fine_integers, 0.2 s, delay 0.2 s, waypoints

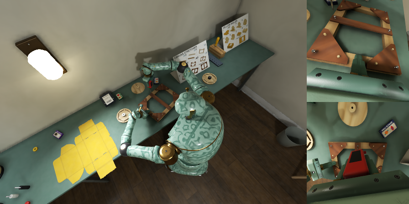R 608 -186 988, 1 0 -100, 13 -99 0, 42. L 509 -13 813, -8 -75 -66, -99 12 -1, 0. Base. Camera 20 371 1999, 37 -36 -86, -79 -61 -9
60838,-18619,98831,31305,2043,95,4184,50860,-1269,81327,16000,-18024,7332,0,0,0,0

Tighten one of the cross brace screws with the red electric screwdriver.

60838,-18619,97231,31304,2042,81,3204,50796,-1257,80939,16122,-18155,7182,0,21,46,1
